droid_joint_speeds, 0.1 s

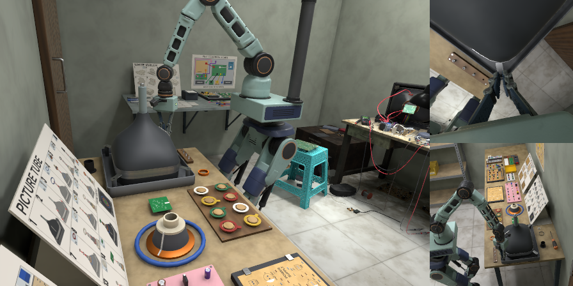R joints 6 39 -8 119 14 22 -78, 432 -93 73, 0 0 -100, 80 -60 -1, 8. Torso joints 361. Base. Camera 783 1049 480, -44 -83 -34, -89 45 6

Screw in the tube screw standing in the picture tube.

[-0.43, 0.04, -0.46, 0.02, 0.66, 0.06, 1.51, 0.96, 0.000, 0.000, 0.000, 0.00]
